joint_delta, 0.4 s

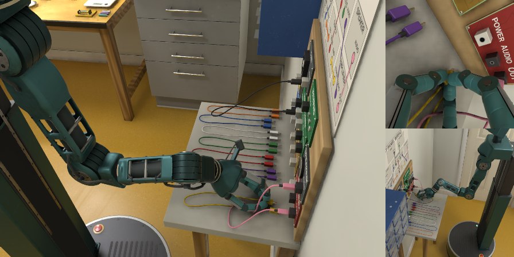R joints 14 4 106 36 -78 43, 572 -55 24, 83 -18 -53, 7 -90 42, 5, tips 0 -13 152, 5 3 149, -12 7 152. Torso joints 649. Camera 447 -539 746, -6 72 -69, 100 3 -6

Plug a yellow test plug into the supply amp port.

R502495542498470521495t500504498i503501502m505497498
